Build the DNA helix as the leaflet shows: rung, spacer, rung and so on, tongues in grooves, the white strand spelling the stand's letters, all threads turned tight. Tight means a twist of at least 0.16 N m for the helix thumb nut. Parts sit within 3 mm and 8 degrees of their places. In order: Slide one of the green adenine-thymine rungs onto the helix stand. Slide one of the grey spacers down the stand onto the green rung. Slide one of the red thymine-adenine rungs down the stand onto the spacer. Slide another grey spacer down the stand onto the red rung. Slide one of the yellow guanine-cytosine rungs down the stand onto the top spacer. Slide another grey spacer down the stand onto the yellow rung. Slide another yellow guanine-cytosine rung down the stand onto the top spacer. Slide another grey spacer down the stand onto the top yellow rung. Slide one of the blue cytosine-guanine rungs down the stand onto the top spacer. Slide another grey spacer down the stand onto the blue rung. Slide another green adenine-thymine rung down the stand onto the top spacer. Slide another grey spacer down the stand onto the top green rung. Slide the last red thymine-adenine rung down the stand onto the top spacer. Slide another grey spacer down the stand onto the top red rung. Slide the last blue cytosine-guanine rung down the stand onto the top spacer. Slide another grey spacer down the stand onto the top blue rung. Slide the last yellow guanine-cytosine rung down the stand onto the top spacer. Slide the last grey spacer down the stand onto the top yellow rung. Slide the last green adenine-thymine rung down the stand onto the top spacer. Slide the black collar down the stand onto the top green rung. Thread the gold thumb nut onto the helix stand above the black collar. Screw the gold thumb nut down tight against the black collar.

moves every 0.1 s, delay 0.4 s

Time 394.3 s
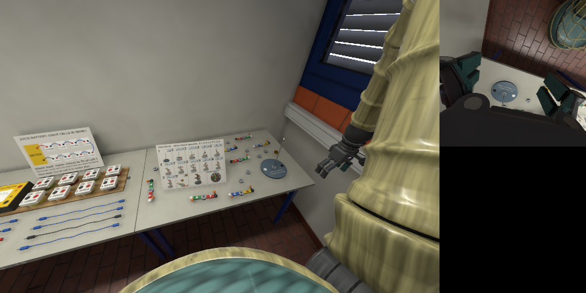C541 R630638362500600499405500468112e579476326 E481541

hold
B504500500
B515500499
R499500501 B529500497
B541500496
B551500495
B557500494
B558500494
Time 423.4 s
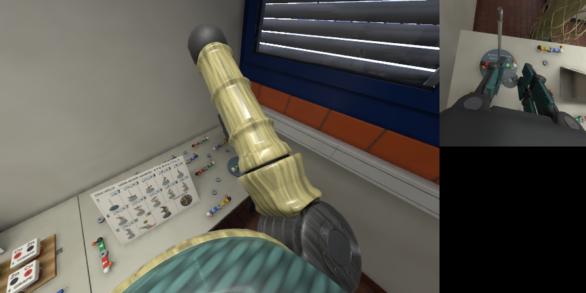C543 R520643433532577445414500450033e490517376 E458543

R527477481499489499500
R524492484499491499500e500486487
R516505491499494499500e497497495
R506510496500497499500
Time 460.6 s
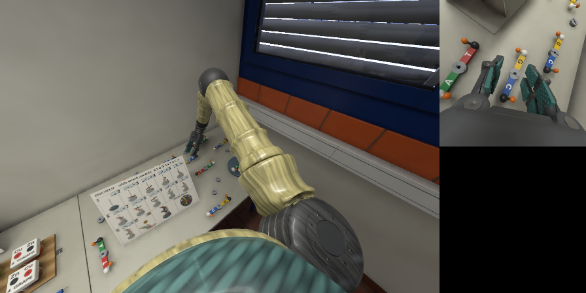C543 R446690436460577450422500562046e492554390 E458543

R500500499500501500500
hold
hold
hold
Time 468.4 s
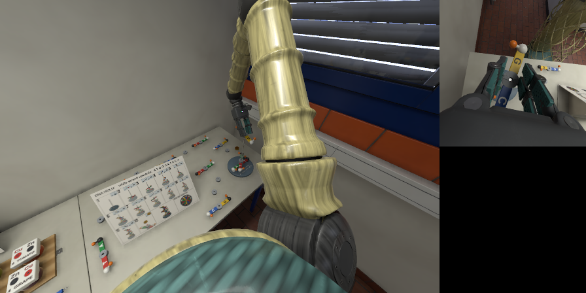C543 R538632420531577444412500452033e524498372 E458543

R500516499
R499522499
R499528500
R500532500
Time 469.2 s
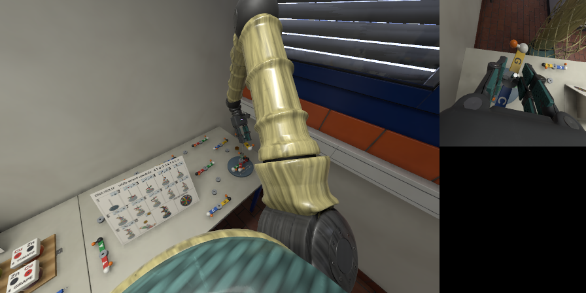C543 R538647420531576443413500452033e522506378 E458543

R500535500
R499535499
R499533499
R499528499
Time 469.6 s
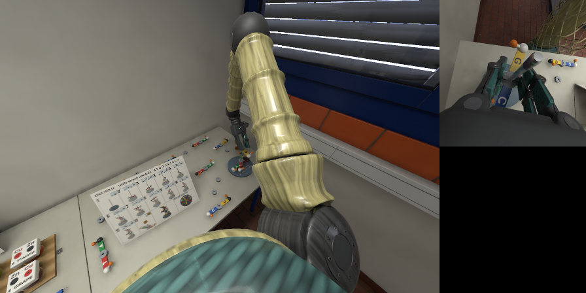C543 R538664420531576443413500452033e520519385 E458543

R500524500
R500517500
R499511499
R499507499
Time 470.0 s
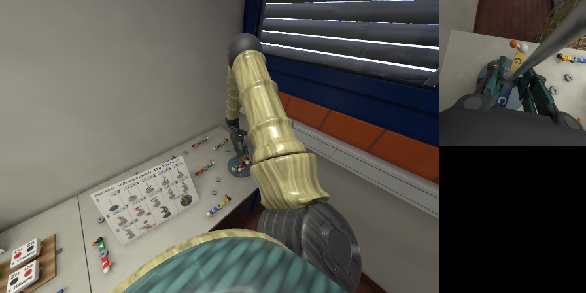C543 R538678420531576443413500452033e519531390 E458543

R499504500
R500502500
R500502500
hold
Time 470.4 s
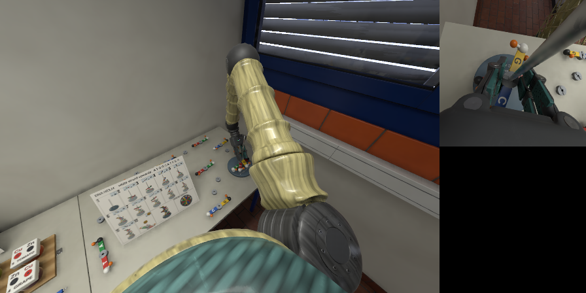C543 R538684420531577444412500452033e518535391 E458543

hold
R499499499500500500513
hold
hold
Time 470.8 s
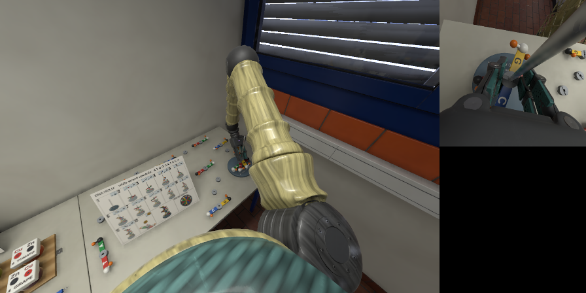C543 R538686420531577444413500452033e518536392 E458543

hold
R499498501
R496493506
R493487512
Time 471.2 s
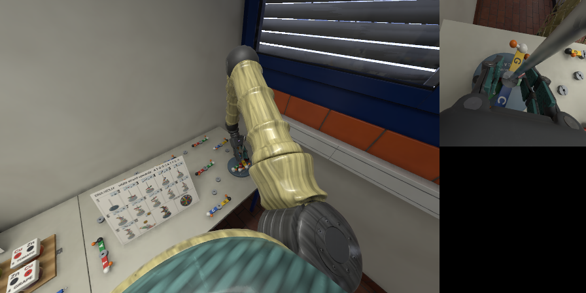C543 R538686420531577444413500452046e518536392 E458543

R488480519
R484475526500499500500
R480476534500494500500
R477483540500489500500
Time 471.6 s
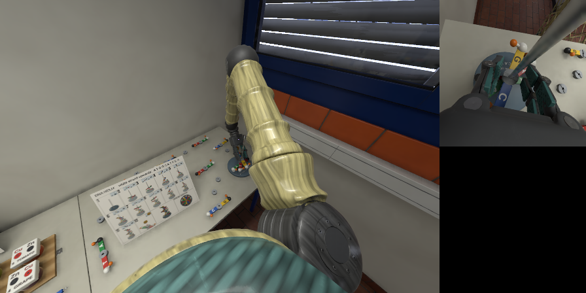C543 R537684422531577444413500452046e518536392 E458543

R475498542500486499500
R474512543500484500500
R476523542500483500500
R477529540500483500500
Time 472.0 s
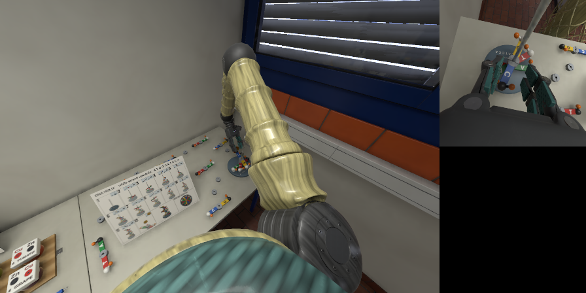C543 R529673437535577447417500444046e513536391 E458543

R482531532501485500500
R487529523501488500500
R493524514501491500500
R498519506501494500500
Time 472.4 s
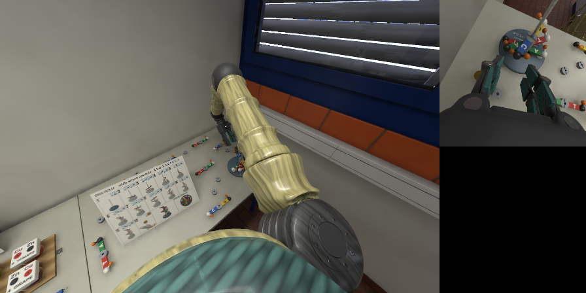C543 R518681456547576456433499426046e503555394 E458543

R500513501
R501506500
R500501500501499500500
R500500499
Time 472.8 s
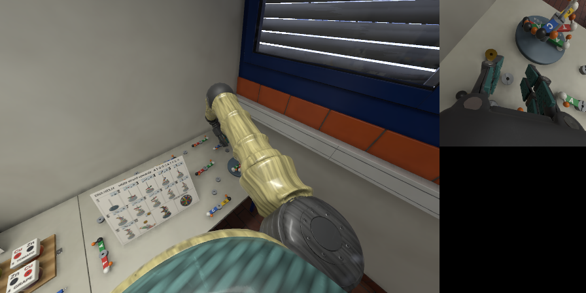C543 R515692463553576463443500418046e499569394 E458543

hold
hold
R503507497
R506514494500499500500
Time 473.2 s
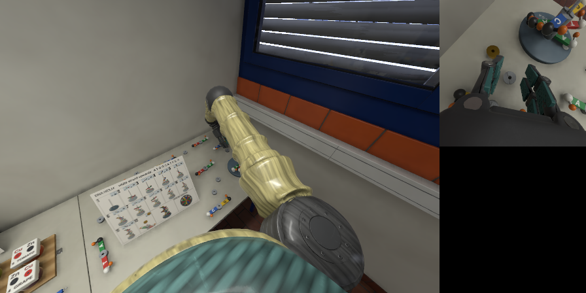C543 R515694463554576464444500417046e499570394 E458543

R505517494
R503516496
R501514498
R500510499
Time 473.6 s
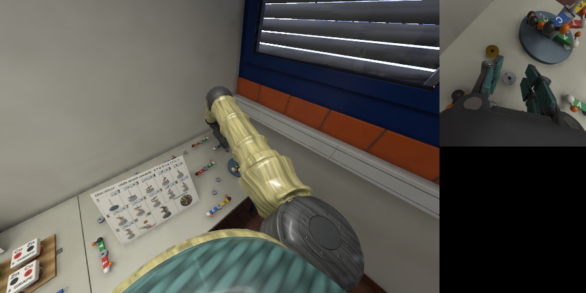C543 R516697462554576465445500417046e499571395 E458543

R500506499
R500503499
hold
hold
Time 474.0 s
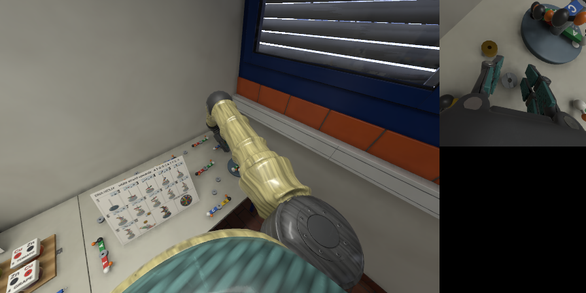C543 R517703461554576465445500416046e499576395 E458543

hold
R499499500500500500460
R499499500500500500460
R500500499500500500460
hold
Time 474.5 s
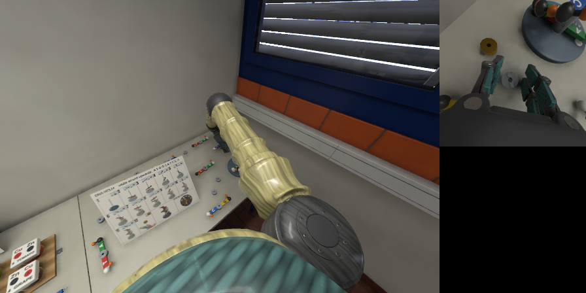C543 R517704461554576465445500416046e499577395 E458543

hold
hold
hold
hold
R500494500
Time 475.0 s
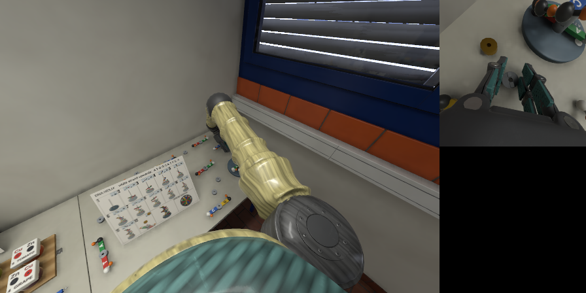C543 R517704461554576465445500416033e499577395 E458543

R500487500
R500475499
R500465497500502500500
R500454496500505500500e509460499
R503449493500507500500
R505447490499508500500
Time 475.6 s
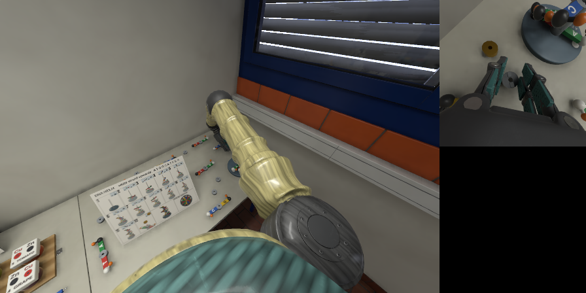C543 R517699461554576465445500416033e499572394 E458543

R506447487499508500500
R507447484499508499500
R509449482499508499500
R510450480499508500500
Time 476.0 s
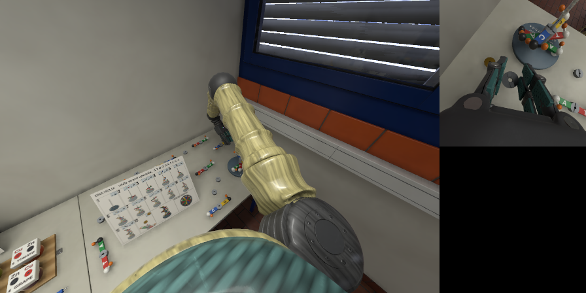C543 R518678459550577461438500422033e503552393 E458543

R512451478499509500500
R513453476499509499500
R513453474499508499500
R514455472499508499500
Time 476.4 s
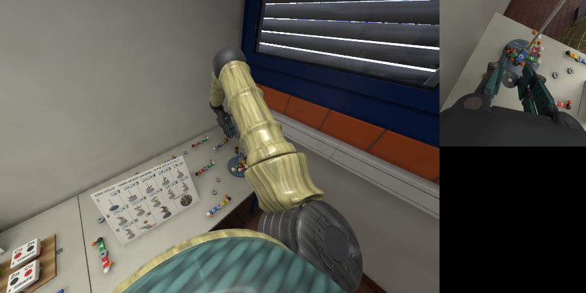C543 R522657451545577455429500429033e509531388 E458543

R515457469499508499500
R517461466499508500500
R519467465499508500500
R518480467499507499500
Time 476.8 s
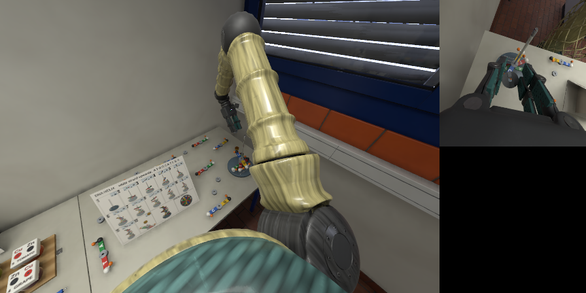C543 R528637440539577450421500439033e516511380 E458543

R515494471499506499500
R509505481499504500500
R505511491
R502510498500501500500e504504504
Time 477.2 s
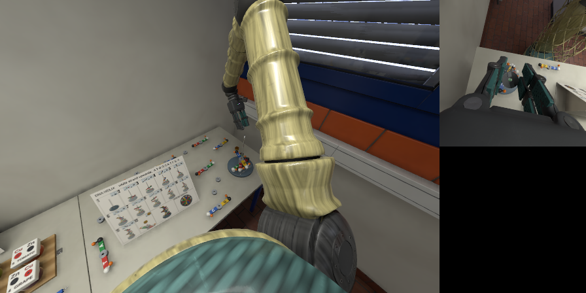C543 R535624426533577446415500448033e523496371 E458543

R500506499e503503503
R499502498e501502501
R499500498
R499500499
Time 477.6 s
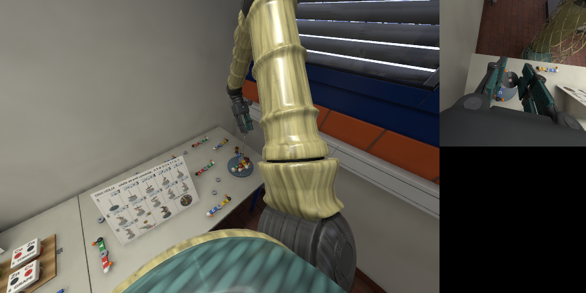C543 R538627421531577444413500451033e525495370 E458543

R500500500
hold
hold
hold
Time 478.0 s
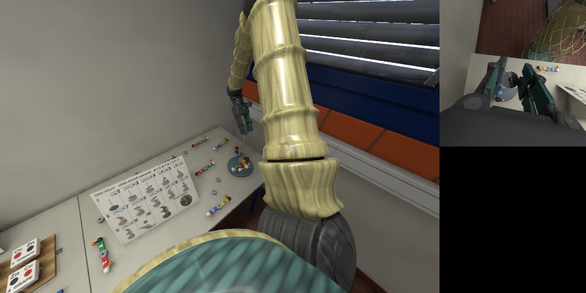C543 R538628421531577444413500451033e526495370 E458543

hold
hold
R499500499
R499501497
R499503497500499500500
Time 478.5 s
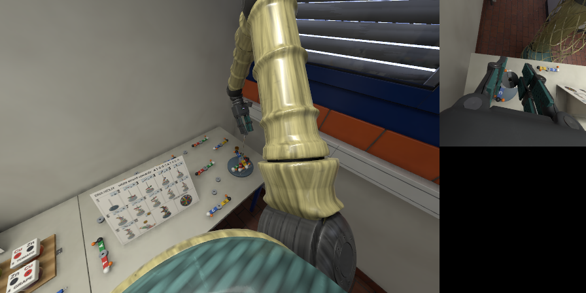C543 R538628421531577444413500451033e526495370 E458543

R499504498
R499505499
R500506500
R500506500
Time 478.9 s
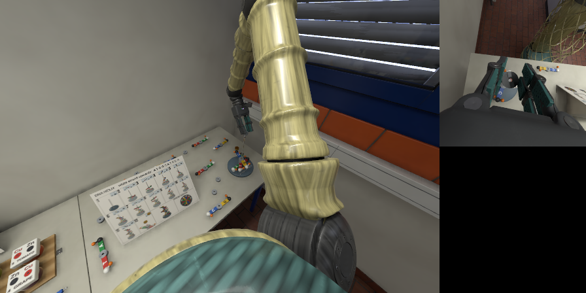C543 R538629420531577444413500451033e525495370 E458543

R500504499
R499502499
R499500499
hold
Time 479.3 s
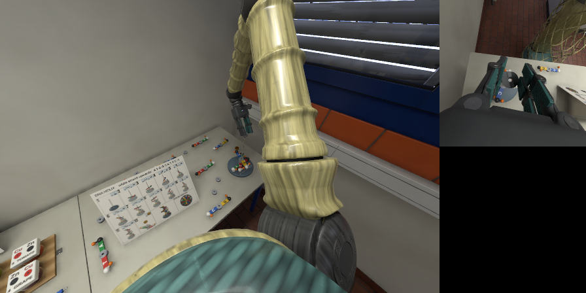C543 R538631420532577444413500451033e525497371 E458543

hold
R500502499
R499506499
R499508499
R499510500
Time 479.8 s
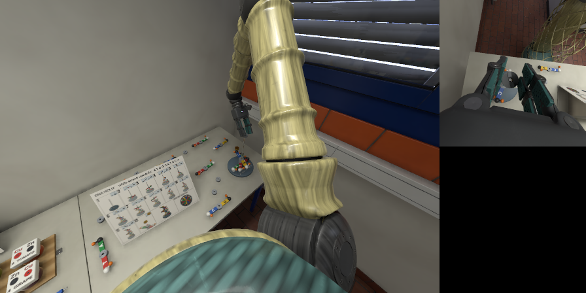C543 R538632420532577444413500451033e525497372 E458543

R500513499
R500518499
R500525499
R500531500
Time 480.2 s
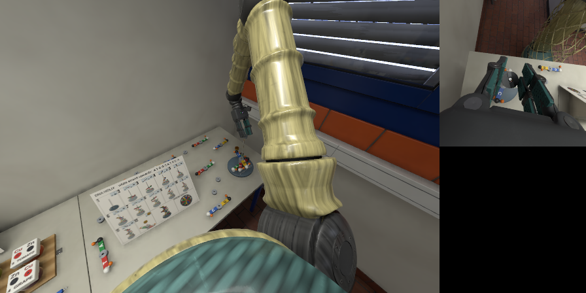C543 R538635420532577444413500451033e524499373 E458543

R500535500
R499537499
R499538499
R500538499
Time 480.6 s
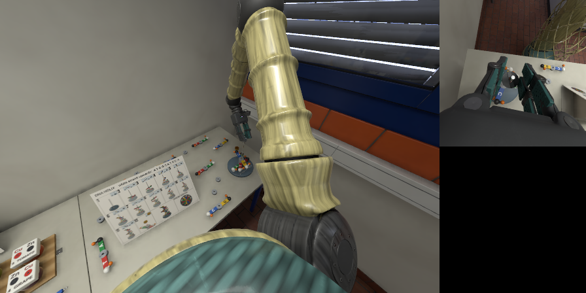C543 R538644420532576444413500451033e523506378 E458543

R500539499
R499538499
R499532500
R500526499
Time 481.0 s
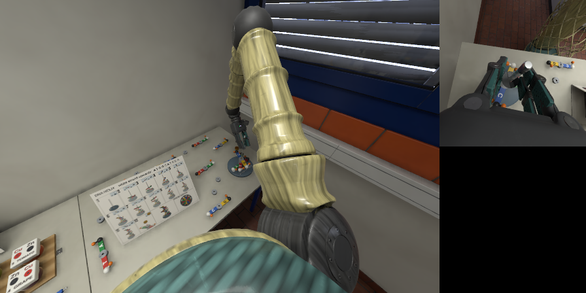C543 R538658420532576444413500451033e521515383 E458543

R500519499e502514506
R500513499e503509504
R499507499e501506503
R499505499
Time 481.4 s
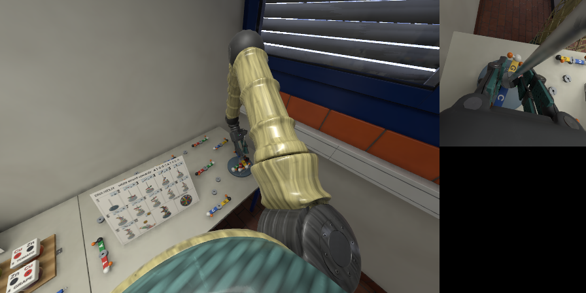C543 R538676420532576444413500451033e519529389 E458543

R499503500
R500502499
hold
hold
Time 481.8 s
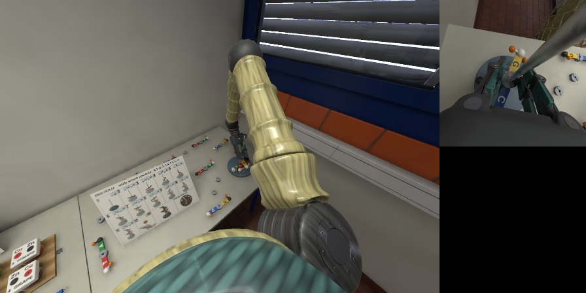C543 R538682420532577444413500451033e520533391 E458543

R499500500500500500513
hold
hold
R500499499
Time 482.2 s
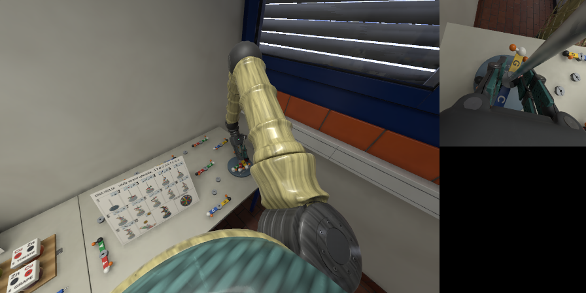C543 R538683420532577444413500451033e520533391 E458543

R500498500
R496494506
R491489514
R486483523
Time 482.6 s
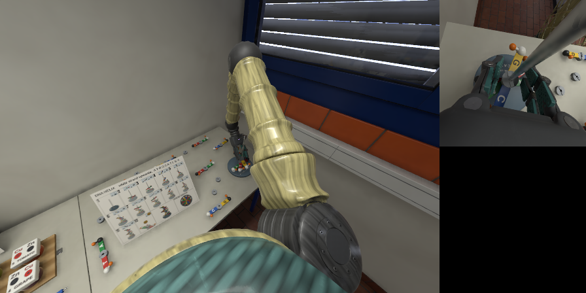C543 R538683420532577444413500451046e520534391 E458543

R481479528500502500500
R468481526500508500500
R456486520500515500500
R448493512500518500500
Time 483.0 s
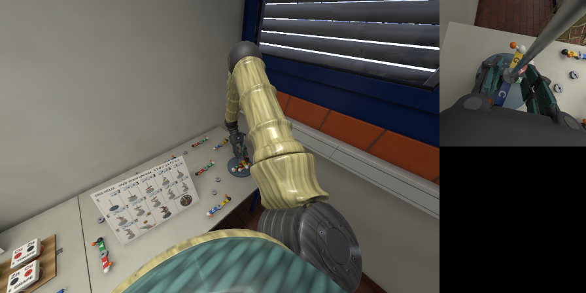C543 R536680424532577444413500451046e519533391 E458543

R445499505499519500500
R444502500499520500500
R443504499500520500500
R443504498500520501500
